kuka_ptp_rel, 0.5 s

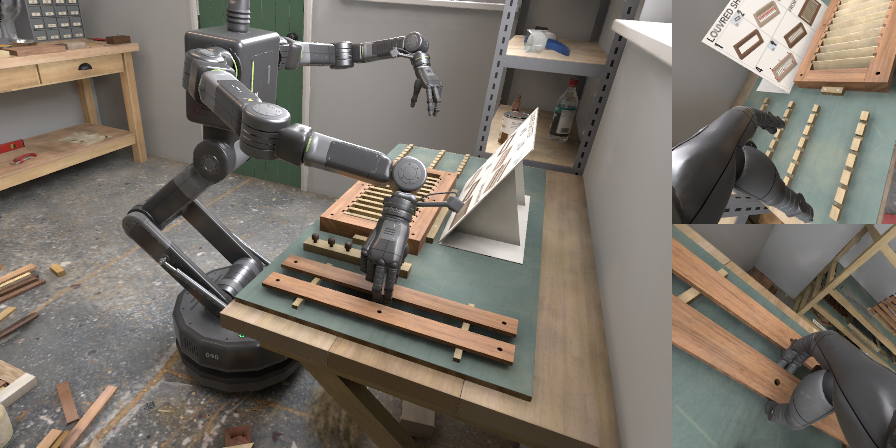R joints 82 43 -86 46 -130 89 -74, 582 -540 809, 0 0 -100, -15 -99 0, 42, tips 15 17 125, 24 74 126, 6 74 126, -10 40 66, -22 39 59. L joints 82 62 -64 83 101 -72 -31, 547 338 963, 0 0 -100, -66 75 0, 96, tips 15 12 123, 24 -106 124, 6 -106 125, -10 -40 66, -22 -39 60. Torso joints 241. Base. Camera 642 -1271 1333, -20 86 -47, 97 26 5

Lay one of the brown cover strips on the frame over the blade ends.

R: PTP_REL {A1 0.04, A2 0.22, A3 0.02, A4 0.38, A5 0.00, A6 0.15, A7 0.09}
R: GRIP(24.3)
R: SET_thumb({thumb_x 0.9, thumb_y 15.1, thumb_z -3.5})
R: SET_index({index_x -0.9, index_y -6.0, index_z -2.0})
R: SET_middle({middle_x -0.4, middle_y -6.4, middle_z -2.6})
R: SET_ring({ring_x 0.1, ring_y -0.8, ring_z -4.0})
R: SET_little({little_x 0.8, little_y 0.0, little_z -3.0})
